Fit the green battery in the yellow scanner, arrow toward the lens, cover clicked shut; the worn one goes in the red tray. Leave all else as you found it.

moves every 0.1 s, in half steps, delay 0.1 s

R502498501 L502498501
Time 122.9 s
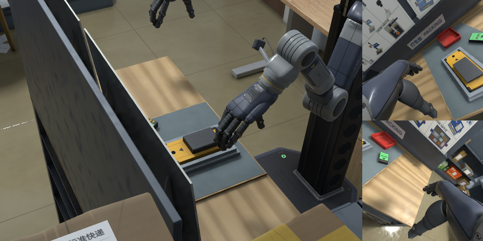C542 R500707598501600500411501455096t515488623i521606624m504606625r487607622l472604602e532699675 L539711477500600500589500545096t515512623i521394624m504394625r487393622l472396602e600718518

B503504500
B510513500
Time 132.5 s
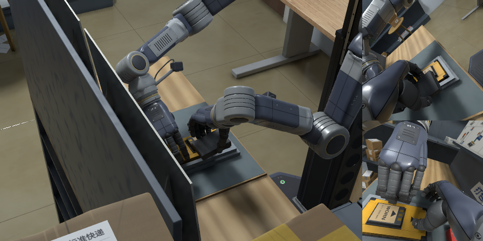C542 R504734489540592495524484404050t515517624i521582625m504583625r488585622l473587609e513693582 L527730486499600500544500410051t514486624i520420625m505420625r488424621l472425609e595720484

R498494501m500502501 L513498410e512472430
Rm500503500 L488498416501500498500e502460423
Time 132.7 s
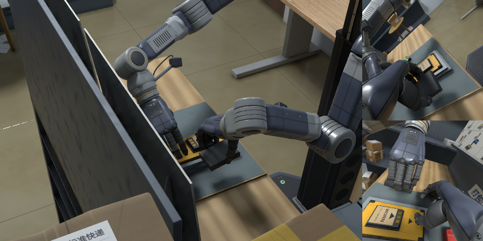C542 R504733489540592494524484404047t515519624i521581625m504582625r488585622l473587609e513693582 L530729476499600500544500410051t514486624i520420625m505420625r488424621l472425609e597718476

R503500503501498502500 L469500430e487454431
R519498516501494512500 L467500449
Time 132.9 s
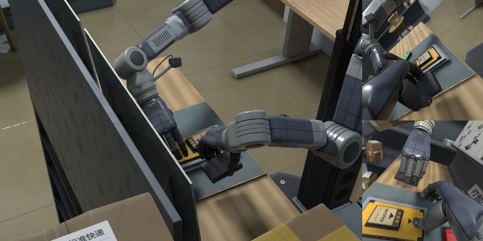C542 R504733489540592494524484404058t515510624i521584626m504584625r488585622l473587609e513693582 L528729467501600501544501410051t514486624i520420625m505420625r488424621l472425609e596713468

R535496530502490524500 L477498469
R553496544501484535500e499516556 L489496489
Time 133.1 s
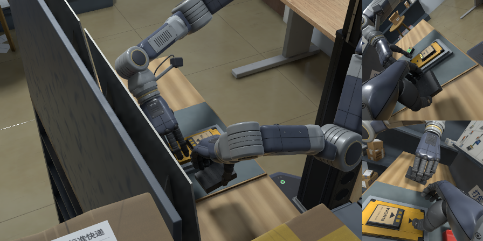C542 R506733491534594496528486405059t515510624i521584626m504584625r488585622l473587609e513695587 L524730462501600501544501410051t514486624i520420625m505420625r488424621l472425609e594710466

R564498553501482543500e498514563
R563510549502482539500
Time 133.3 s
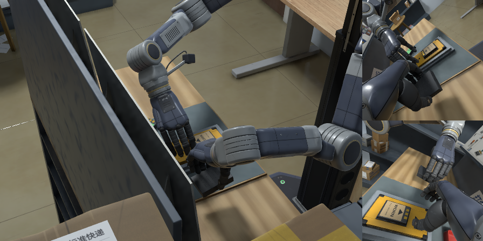C542 R511733496519598498536491407059t515510624i521585626m504584625r488585622l473587609e513697595 L523729461501600501544501410051t514486624i520420625m505420625r488424621l472425609e593709465

R550522538502486531500
R526528520503492518500
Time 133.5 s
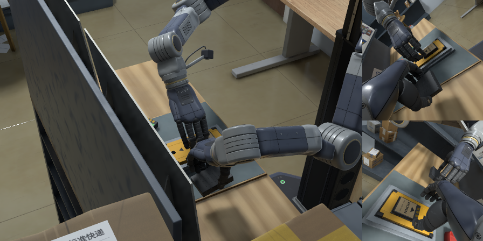C542 R517734501505600499542497409059t515510624i521585626m504584625r488585622l473587609e514699599 L524729461501600501544500410051t514486624i520420625m505420625r488424621l472425609e593709465

R510528506
R502518501
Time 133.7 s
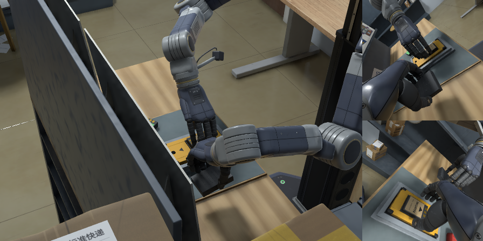C542 R519738503499600500544500410059t515510624i521585626m504584625r488585622l473587609e515700600 L524729461501600501544500410051t514486624i520420625m505420625r488424621l472425609e593709465

Lt505460488i501523496m500515497r499503500
hold
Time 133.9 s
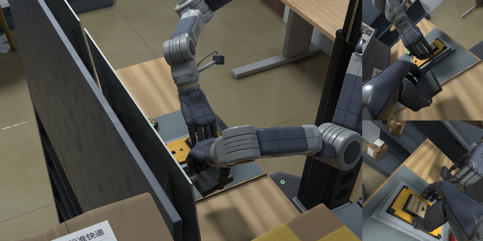C542 R519739503500600501544501410059t515510624i521585626m504584625r488585622l473587609e515701600 L523729461501600501544500410051t514486624i520420625m505420625r488424621l472425609e593709465

hold
L502500501
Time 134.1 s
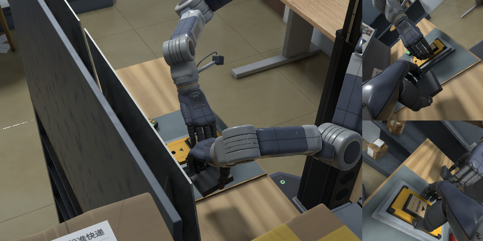C542 R519739503500600501544500410059t515510624i521585626m504584625r488585622l473587609e515701600 L523729461501600501544500410051t516486624i522420625m504420626r487425621l472425609e593709465

L502500501
R500500500 L503500503
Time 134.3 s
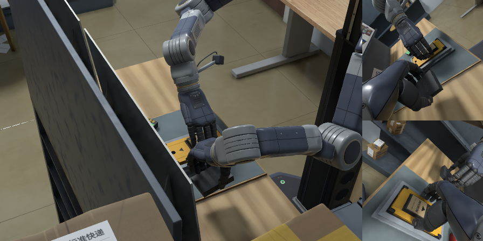C542 R519739503500600501544500410059t515510624i521585626m504584625r488585622l473587609e515701600 L524730461501600501544500410051t517486624i522420626m504420626r487425621l472425609e593709466

hold
hold
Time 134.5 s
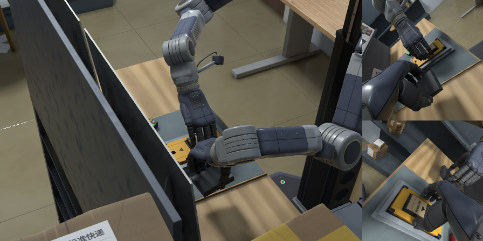C542 R519739502500600501544500410059t515510624i521585626m504584625r488585622l473587609e515701600 L524730461501600501544500410051t517486624i522420626m504420626r487425621l472425609e593710466

hold
R503502505498498501500t500509500i500492500m500492500r500492500l500490500 L502498501
R506504507498496501500t500513500i500489500m500488500r500488500l500487500
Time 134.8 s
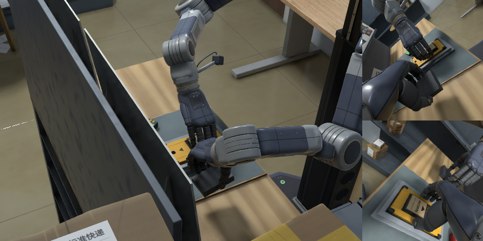C542 R519739503500600500545500411057t515511624i521583626m504583625r488584622l473585609e515701600 L524730461501600501544500410051t517486624i522420626m504420626r487425621l472425609e593710466

R505504505t500513500i500488500m500488500r500488500l500488500
Rt500511500i500487500m500488500r500488500l500488500 Lt502460488r501503500
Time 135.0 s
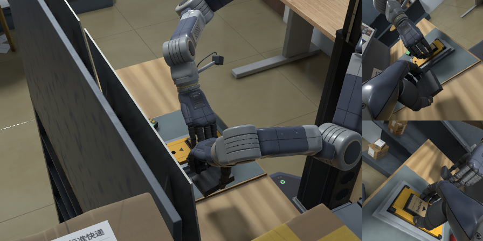C542 R519740503500600500546500411041t515519625i521575626m504575625r488575622l473575609e516701600 L524729461501600501544500410051t517486624i522420626m504420626r487425621l472425609e593710466

Rt501501500i500498500m500500499r500498500l500497500
Rt501511498i500495499m500499499r500498499
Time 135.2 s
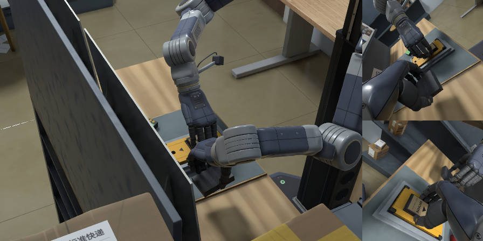C542 R519740503500600500546500411040t515518625i521573626m504573626r487572622l472570609e516701600 L524729461501600501544500410051t516486624i522420626m505420626r487425622l472425609e593710466

Rt502521495i500493497m500498498r500497499
Rt502522495i500491498m500496499r500497499
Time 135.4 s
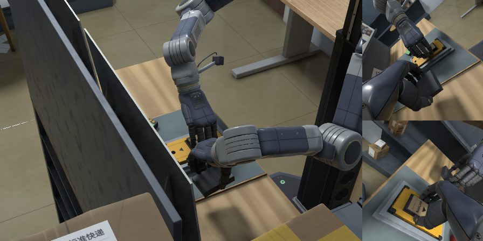C542 R519740503500600500546500411039t515520625i521574626m504574625r487573622l473572609e516701600 L524730461501600501544500410051t516486624i522420626m505420626r487425622l472425609e593710466

Rt502523494i499487497m500492498r500497499l500499500
Rl500497500
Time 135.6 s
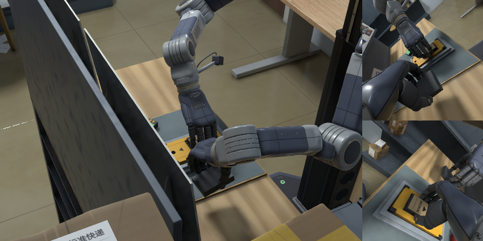C542 R519740503500600500546500411038t515521624i521574625m504575625r487574622l473572609e516701600 L524730461501600501544500410051t516486624i522420626m505420626r487425622l472425609e593710466

R502498501
R502486501r501498500
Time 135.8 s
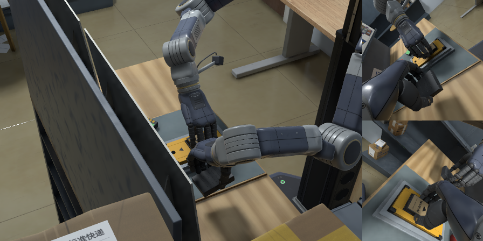C542 R519740503500600500546500411038t515521624i520574625m504574625r487573621l472570609e516701600 L524730461501600501544500410051t516486624i522420626m505420626r487425622l472425609e593710466

R501472502500502500500
R489456499498508501500
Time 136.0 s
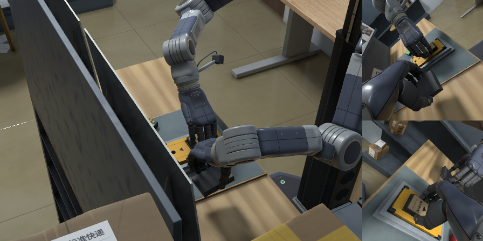C542 R519737503500600500546500411038t516521624i520574625m504574625r488574622l472569609e515700600 L524730461501600501544500410051t516486624i522420626m505420626r487425622l472425609e593710466

R474450495498518501500t500521495e483476498
R445468490500540500500e485478500
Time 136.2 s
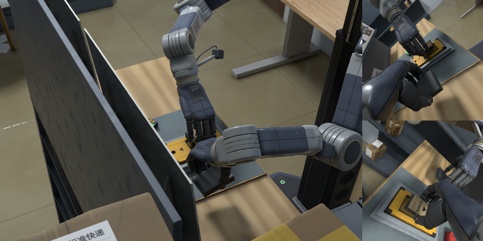C542 R516732502500600499540499408038t516521624i520574625m504574625r488574622l472569609e513698600 L524729461501600501544500410051t516486624i522420626m505420626r487425622l472425609e593710466

R417490483500560500500e491488496
R403498479499566498500e493492489
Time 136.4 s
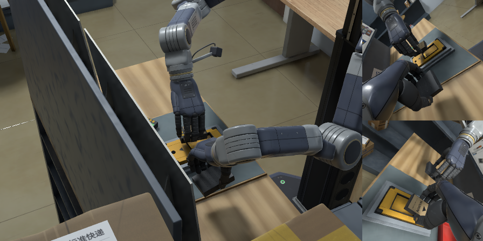C542 R507731500500600500518500402038t515521624i520574625m504574625r488574622l472569609e512697600 L524730461501600501544500410051t516486624i522420626m505420626r487425622l472425609e593710466

R403498479498568499500e493490483
R405500478498568501500e494486477 Lt501460488i498523495m500515496
